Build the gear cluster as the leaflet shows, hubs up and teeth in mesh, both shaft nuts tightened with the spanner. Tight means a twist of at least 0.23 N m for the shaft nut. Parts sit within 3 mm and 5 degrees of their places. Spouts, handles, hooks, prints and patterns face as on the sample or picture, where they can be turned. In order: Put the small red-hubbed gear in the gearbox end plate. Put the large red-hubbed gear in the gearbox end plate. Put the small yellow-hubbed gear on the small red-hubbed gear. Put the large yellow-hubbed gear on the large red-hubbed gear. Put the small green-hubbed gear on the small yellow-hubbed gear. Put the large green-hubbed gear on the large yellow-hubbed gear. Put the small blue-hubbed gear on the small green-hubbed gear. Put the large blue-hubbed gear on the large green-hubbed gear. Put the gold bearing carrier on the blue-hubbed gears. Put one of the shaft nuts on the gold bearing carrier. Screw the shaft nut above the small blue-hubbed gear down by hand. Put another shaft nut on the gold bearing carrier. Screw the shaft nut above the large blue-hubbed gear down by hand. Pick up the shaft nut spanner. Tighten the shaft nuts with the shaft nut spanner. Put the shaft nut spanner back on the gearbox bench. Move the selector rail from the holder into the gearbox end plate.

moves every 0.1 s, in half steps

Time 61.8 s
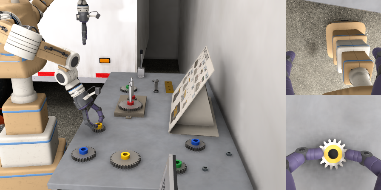C521 R456639516551585487477500403031t500477630i500525630e405549480 L421580653500600500512500401126t500575646i500426647e393498700

R496510502
R497502503501498499500t500496500i500496500
Ri500496500
Ri500496500
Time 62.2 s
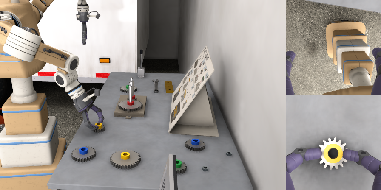C521 R456640516552585488477500403030t500474630i500520630e405550480 L421580653500600500512500401126t500575646i500426647e393498700

Rt500503499i500498499
Rt500508497i500492496
Rt500512495i500486492
Rt500513494i500481489
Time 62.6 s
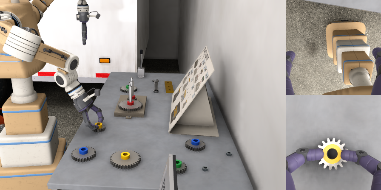C521 R456640516552585488477500403023t500478629i500518629e405550480 L421580653500600500512500401126t500575646i500426647e393498700

R497496500i500482490
Rt500514494i500480489
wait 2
Ri500479488
R499490501
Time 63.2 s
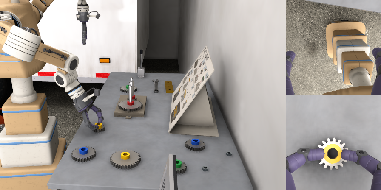C521 R456640516552585488477500403022t500479629i500518630e405550480 L421580653500600500512500401126t500575646i500426647e393498700

R497480503
R500458508
R503434514500502500500
R511416529
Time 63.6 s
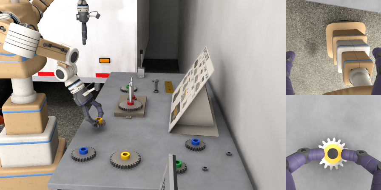C521 R456632518552585488477501403022t500479629i500518630e405546480 L421580653500600500512500401126t500575646i500426647e393498700

R521410547
R530412567499502501500e563426570
R536420578499504501500e567414593
R538428582e554414600
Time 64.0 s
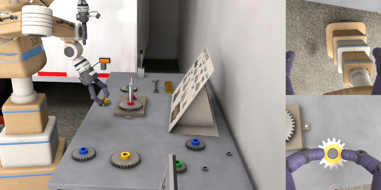C521 R462616530551585488476500403022t500479629i500518630e416532493 L421580653500600500512500401126t500575646i500426647e393498700

R538434588499502499500e543424601
R540438589500502500500e530432600
R538444588500502500500e523448595
R541446591e518464591
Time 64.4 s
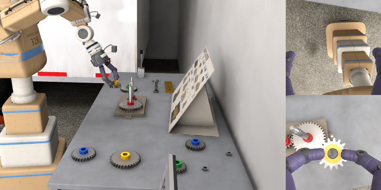C521 R471603548551585486474500403022t500479629i500518630e423517514 L421580653500600500512500401126t500575646i500426647e393498700

R541450591501502499500e517478590
R543456595e514486596
R544464596501502499500
R541486591
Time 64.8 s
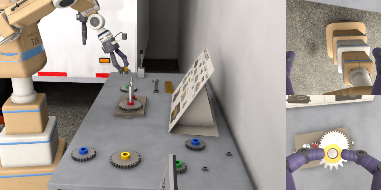C521 R479595565551585486473500404022t500479629i500518630e426514534 L421580653500600500512500401126t500575646i500426647e393498700

R537514581
R526536557
R512542528
R503530506
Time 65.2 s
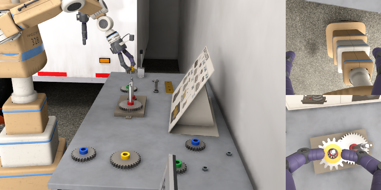C521 R487601580551585485472500404022t500479629i500518630e428520547 L421580654500600500512500401126t500575646i500426647e393498700

R497512497501502499500
R496500496
R496498499500500500500
hold
R499496499
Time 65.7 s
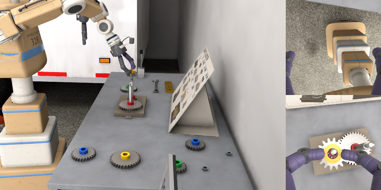C521 R487603580551585485472500404022t500479629i500518630e429521548 L421580654500600500512500401126t500575646i500426647e393498700

hold
R498502496
R500514492
R500526492
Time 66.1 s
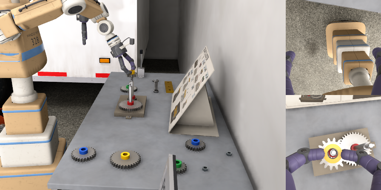C521 R487604580551585485472500404022t500479629i500518630e429522547 L421580654500600500512500401126t500575646i500426647e393498700

R498536496
R499542499
R497550500
R497556500
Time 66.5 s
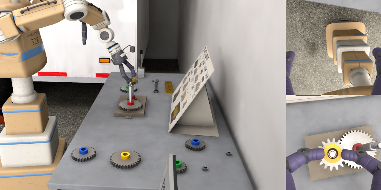C521 R487614579551585485472500404022t500479629i500518630e431528548 L421580654500600500512500401126t500575646i500426647e393498700

R499558499
R499550499
R499536499
R499526499
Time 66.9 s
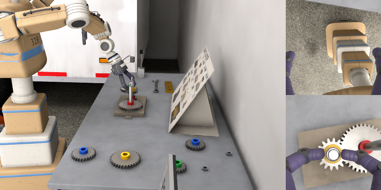C521 R487625579551585485472500404022t500479629i500518630e433535549 L421580654500600500512500401126t500575646i500426647e393498700

R499520499
R499514499
R499504499
hold
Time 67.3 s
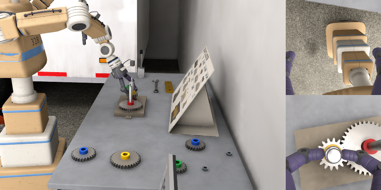C521 R487628579551585485472500404022t500479629i500518630e433538550 L421580654500600500512500401126t500575646i500426647e393498700

hold
Rt500507497i500488494
Rt500501500i500499500
Rt500498500i500502500
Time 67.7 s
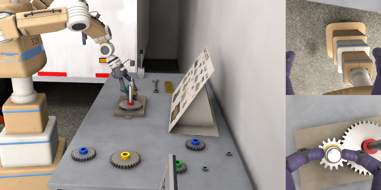C521 R487628579551585485472500404024t500479630i500519630e433538550 L421580654500600500512500401126t500575646i500426647e393498700

Rt500496500i500504500
Rt500490500i500510500
Rt500491500i500510500
Rt500495501i500507500
